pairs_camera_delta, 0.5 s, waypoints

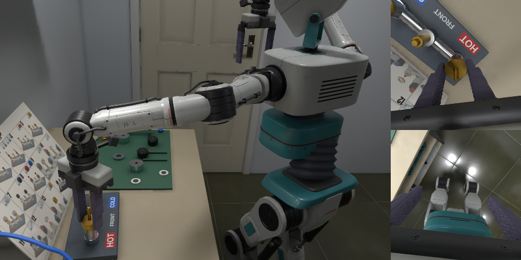R 225 -279 1313, -6 89 45, 86 -18 48, 128. L -264 225 845, -6 89 45, 87 26 -41, 40. Base. Camera 685, 6 -89 -45

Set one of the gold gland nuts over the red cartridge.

R: position x=-1 y=+0 z=-1 | L: position x=-2 y=+2 z=+1 rotation rx=-2.2 ry=+34.3 rz=+17.1 grip=+15 | base forward=+0 left=+0 turn_left=+0.0
